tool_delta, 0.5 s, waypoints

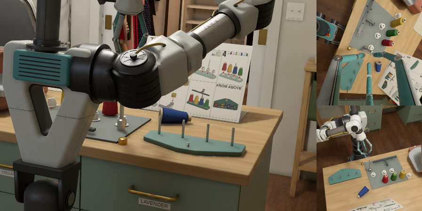R -92 250 1581, -8 95 31, 41 -25 88, 31, tips 0 -22 200, 19 11 200, -19 11 200. Base. Camera 1414, 1 25 97, 100 -6 0

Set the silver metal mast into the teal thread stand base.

R509526535530491434499i500500500m500500500
